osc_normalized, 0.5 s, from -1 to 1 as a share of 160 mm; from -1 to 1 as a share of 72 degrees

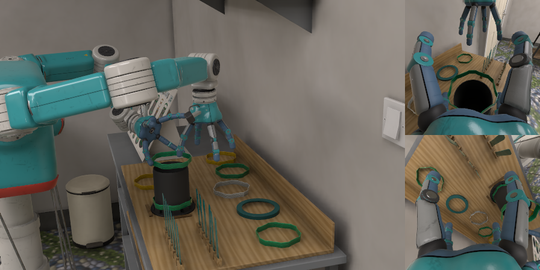R 494 -288 1057, 0 0 -100, 0 100 0, 126, tips 0 -73 123, 72 0 123, 0 72 123, -72 0 123. L 441 -119 1044, 41 -90 -14, -60 -39 70, 126, tips 0 81 118, 81 0 119, 0 -84 117, -84 0 117. Base. Camera 60 -1533 1492, 31 91 -29, 94 -34 -4

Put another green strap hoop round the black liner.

[0.000, 0.000, 0.000, 0.000, 0.000, 0.000, -1.00, 0.000, 0.000, 0.000, 0.000, 0.000, 0.000, 0.000, 0.000, 0.000, 0.000, 0.000, 0.000, -0.019, 0.021, -0.082, -0.002, -0.009, 0.000, -1.00, 0.000, 0.000, 0.000, 0.000, 0.000, 0.000, 0.000, 0.023, 0.010, 0.023, 0.000, 0.007, 0.000, 0.000, 0.000]
